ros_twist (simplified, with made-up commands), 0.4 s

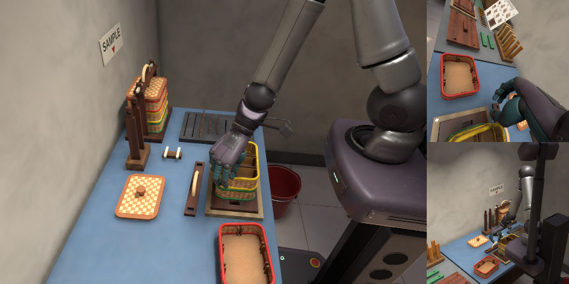R 389 18 160, 0 -2 -100, 56 83 -2, 19, tips 15 30 124, 23 64 125, 6 64 125, -10 40 66, -21 39 59. Base. Camera 398 548 717, 6 -77 -63, -99 -13 6

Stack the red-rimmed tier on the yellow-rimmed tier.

twist: {linear: {x: -0.005, y: 0.118, z: -0.020}, angular: {x: -0.02, y: 0.03, z: -0.48}}
gripper: {position: 0.019}
thumb: {thumb_x: 0.000, thumb_y: 0.000, thumb_z: 0.000}
index: {index_x: 0.000, index_y: 0.000, index_z: 0.000}
middle: {middle_x: 0.000, middle_y: 0.000, middle_z: 0.000}
ring: {ring_x: 0.000, ring_y: 0.000, ring_z: 0.000}
little: {little_x: 0.000, little_y: 0.000, little_z: 0.000}
cmd_vel: {linear: {x: 0.000, y: 0.000}, angular: {z: 0.000}}
